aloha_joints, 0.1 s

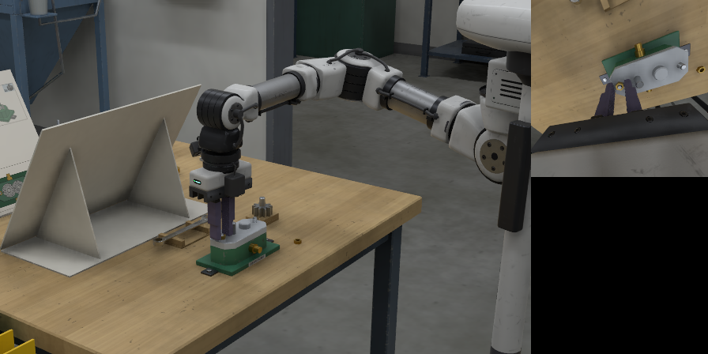R joints -1 103 -90 99 -77 88 94, 564 401 71, 0 1 -100, 9 -100 -1, 19. Torso joints 596. Base. Camera -591 1314 683, 71 -62 -33, -66 -75 0
[-0.010, 1.796, -1.566, 1.734, -1.351, 1.533, 1.648, 0.17, 0.596, 0.000, 0.000, 0.000]

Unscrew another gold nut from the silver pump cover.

[-0.009, 1.823, -1.590, 1.733, -1.324, 1.504, 2.119, 0.17, 0.597, 0.000, 0.000, 0.000]
